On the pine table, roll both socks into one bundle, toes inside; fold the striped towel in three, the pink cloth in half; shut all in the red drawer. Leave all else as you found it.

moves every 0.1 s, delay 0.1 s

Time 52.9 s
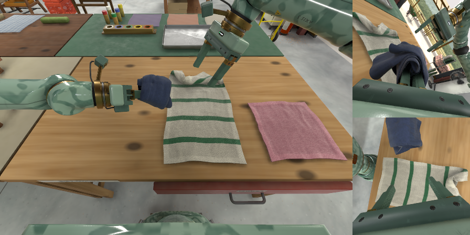C555 R520570339460591485464500593088e595531299 L486572326589530533545440433007e376531277 E500554

hold
hold
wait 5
R490499496500500500503
R479498493500500500505
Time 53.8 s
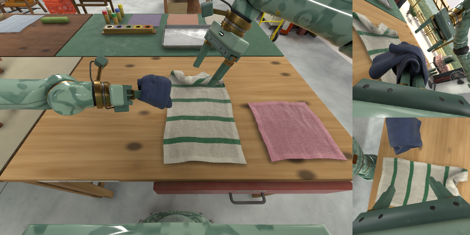C555 R520570339460591485465500594088e594531300 L486572326589530533545440433007e376531277 E500554

R467498489
R459498486e476493509
R456498485
R458500485
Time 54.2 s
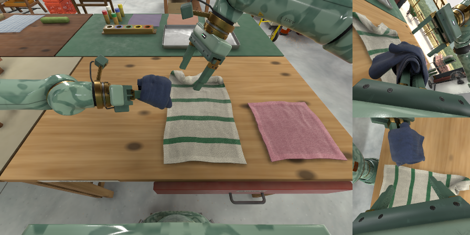C555 R504570335461591485464500593093e585529303 L486573326589530534545440433007e376532277 E500554

R466509488
R476517492
R482522493
R486521494500500500470
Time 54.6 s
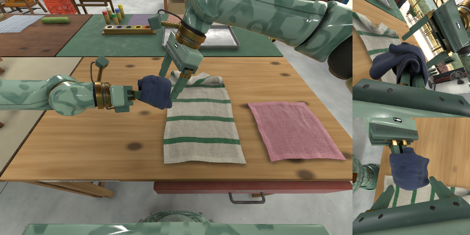C555 R491575330461591485464500593093e577533306 L486573326589530534545440433007e376532277 E500554

R491513496
R497504498500501500490
R500501499500501501490
R500501500500500501490
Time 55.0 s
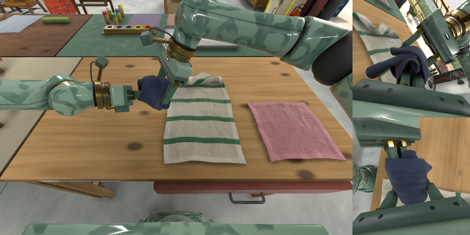C555 R487580329461591485465500594076e575535306 L486573326589530534545440433007e376532277 E500554

R500501499500500500490
R499500500500500500490
R499500500500500500490
R499500500500501500490
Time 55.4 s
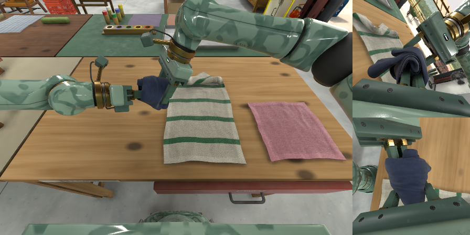C555 R487581328461591485464500593045e575536307 L486573327589530534545441433007e376532277 E500554

R499500500501501500490
R498499501501500501490
R498499501500500501490
R498498500500501501490
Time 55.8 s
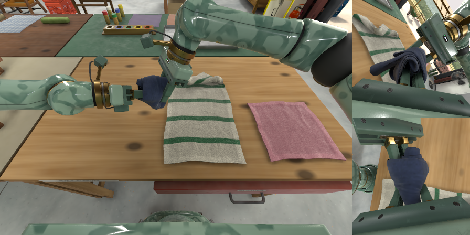C555 R488582329461591485464500593029e575536307 L485573327589530534546441433007e376532277 E500554

R498498500501501500490
R497497499500501501490
R496497499500501501490
R496498499500500501492
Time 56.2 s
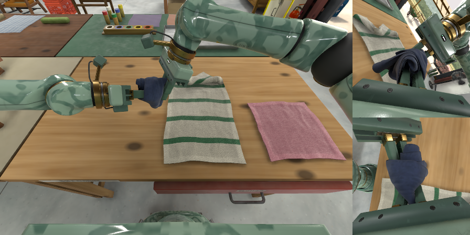C555 R488582329461591485465501594015e575536307 L485573327589530534546441433007e375532276 E500554

R496498499500500501492
R496497499500500501494
R496497499500500501494
R496497498500500502494
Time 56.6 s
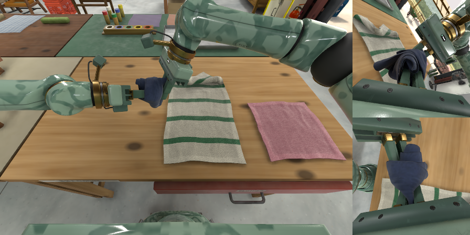C555 R488582329462591485464501593012e575536307 L485573327589530535546441433008e375532276 E500554

hold
hold
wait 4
L504501498499501500510
R498498499 L503500497499501500514e504492505
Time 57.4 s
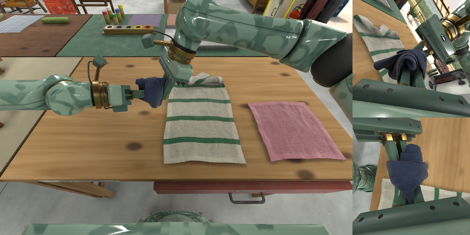C555 R488582329461591485464500593011e575536307 L485572327589530535546441433008e375532276 E500554

R504500502 L502500497e504488503
R512502504 L500499498e504489502
R519505506500500500500 L497499497e502489499
R522506508 L495498496e500491497
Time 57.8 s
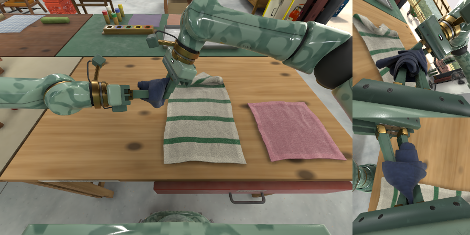C555 R492583331460591485464500593010e579537306 L484572326589530534545441433022e376527276 E500554

R522506508 L495497497
R521506507 L495498497
R517506506 L496498497
R512504504
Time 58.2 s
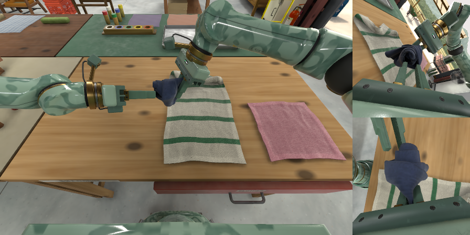C555 R501586334460590485464500593010e584540304 L482571325589530533545441433022e376524275 E500554

R506501502 L499500499
hold
hold
L500499500
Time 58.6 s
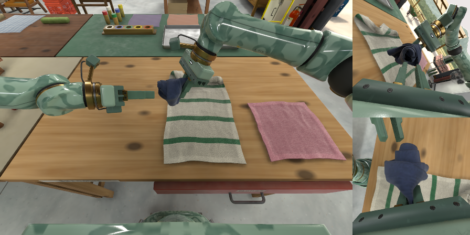C555 R503586335461591485464500593010e585540304 L482572325589530533545441433022e376523275 E500554

R500500499
hold
hold
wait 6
R495499495499503500500 L496497504497497500503
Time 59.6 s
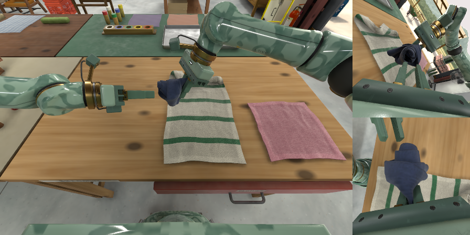C555 R503587335461591485464500593010e585540304 L482571325589530533545441433022e376523275 E500554

R490499491498506499500 L491493509494494501510
R484500486497508499500 L486490515492490502500
R480500482496510499500 L483488520490487502506
R478500480495511499500e491491503 L481488521489486502500
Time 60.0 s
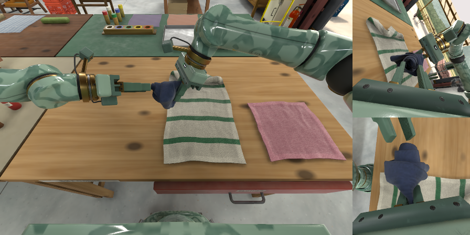C555 R496587329460591486476505597010e583539304 L476567331583536542555434448038e374520272 E500554

R478501480494512499500 L481488520489486502504e494506492
R477503479494513498500 L480488519489485502500e493508492
R475504478494513498500 L480490517488485502503e495504494
R474505477494513499500 L480491515488486502500e500496497
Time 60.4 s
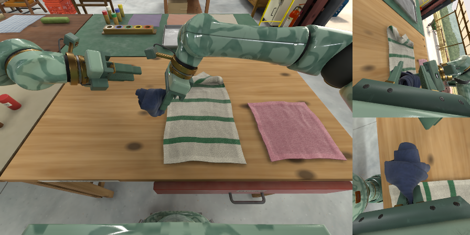C555 R486588320460591486495513599010e577535306 L468562340572547551565429474045e372522268 E500554

R474507476494514499500 L480492513489486502500
R473509476493515498500 L480493511489486502500
R472511475493515498500 L479494509489486502500
R471512474493515498500 L479495507489486503500
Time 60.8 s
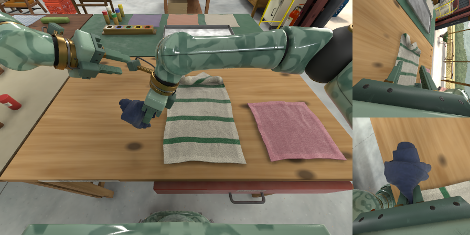C555 R473593310459590487518522596009e567534308 L459560345559558556569428501045e372519267 E500554

R471512474493516498500 L479496506489486503500
R471513474493516498500 L479496506489486502500
R470513474493516499500 L479496506488486502500
R473514477494515499500 L479496505488486502500
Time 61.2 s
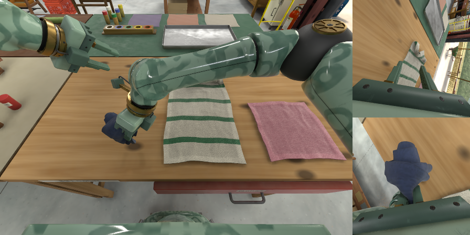C555 R460599298459590488541530586009e554533308 L449558348545570555568433529045e373515266 E500554

R478515480494513498500 L480496503489486503500e506486501
R486519489496510499500 L481497500489486503500
R495522499498506500500 L481498498489486502500
R503521506 L481499495488486502500e501498501
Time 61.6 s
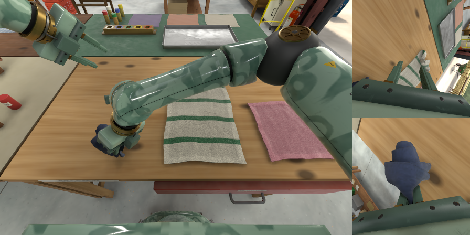C555 R453607293459590489554534577009e545536307 L440557348532580550561442554045e375510266 E500554

R507519509 L482500492488486503500
R509516512 L483500491489486503500
R509513512 L485499491490487502500
R505507507 L491499494493492501500e501499501
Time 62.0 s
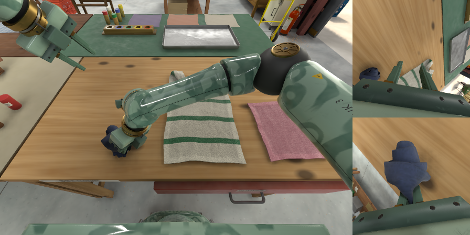C555 R457615298459590489553534577009e549542307 L433557345519589541549455575045e375508267 E500554

hold
R500500500
hold
hold
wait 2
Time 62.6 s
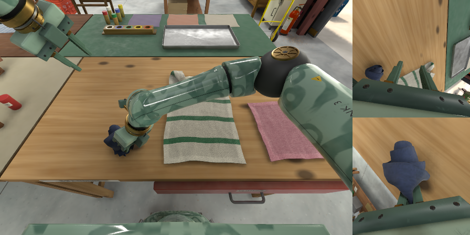C555 R457616299459590489553534577009e549543307 L432557344518590539548457577045e376509267 E500554

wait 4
R500499500500501500505 L500500499
L498500497498498501500
R501499500500500500526 L495500494496495501500
L493499492494493501500
R501499499500500500526 L491499490493491501500
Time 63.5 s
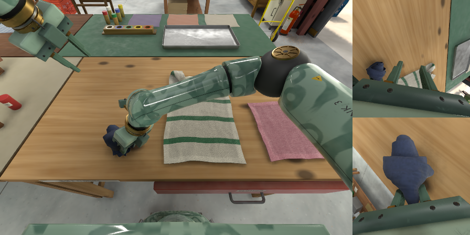C555 R457615299458590489554534577039e549543307 L430558343515592536544461581045e376508267 E500554

R500498499 L491499488492490502500e501498500
R502495500500500500505 L490500487491489502500e500503502
R509481502 L490500486490488502500e500500500
R517466504 L491500484490488502500
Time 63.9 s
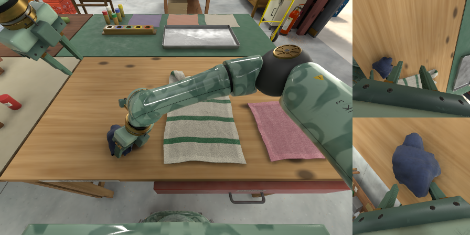C555 R458613299459590489554534577070e552540308 L426557338509596526531473591045e376507267 E500554

R527460506501497498500 L494499485491489502500
R535462509502494496494 L495499487492491501500e500502502
R542468512504491495500 L496500490494493501500e498505501
R547473513505489494491 L497500493496495501500
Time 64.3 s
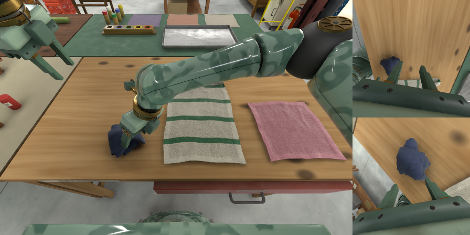C555 R471597303462592489550530581070e565528307 L423557332504599514517486598045e376508267 E500554

R549476514504488493500 L499499495497497501500
R550476514504487492487 L500499495498497501500
R550477515505487492500 L499500494498497501500
R550477515505488492497 L498500494497497500500
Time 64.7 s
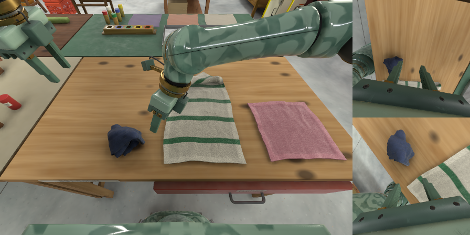C555 R493586309474596490537520591057e580520303 L422558329502600510511490599045e376507267 E500554

R550476514505488492500 L499499494497497500500
R550476515505488492496 L499499495497497501500
R550476515505488492500 L499500494497497501500
R550476516505487492497 L499500494497496500500
